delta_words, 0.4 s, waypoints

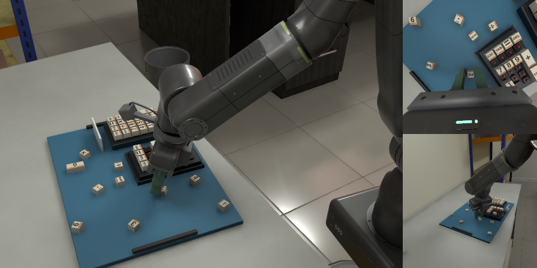R -90 648 699, -25 97 4, 15 0 99, 23. Base. Camera 685, 0 60 80, 100 1 0

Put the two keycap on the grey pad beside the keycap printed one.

R down 4 ccw 1 close 11 B500500500
